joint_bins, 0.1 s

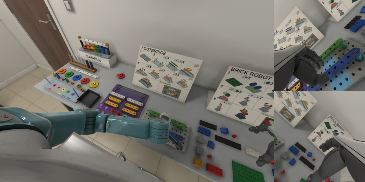R joints 89 80 -103 140 -139 64 -108, 383 -295 253, 0 0 -100, 100 0 0, 96, tips 15 -12 123, 21 106 124, 4 106 125. L joints 33 15 -73 108 -5 -90 73, 380 10 96, 4 0 -100, -100 1 -4, 27, tips 15 -26 124, 24 -67 126, 7 -68 125. Torso joints 397. Base. Camera 110 33 669, 58 28 -77, 43 -90 0

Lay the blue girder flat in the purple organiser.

128 128 128 128 128 128 128 255 128 128 128 128 128 128 128 128 128 127 127 126 123 126 133 130 71 128 128 128 128 128 128 128 128 128 128 128 128 128
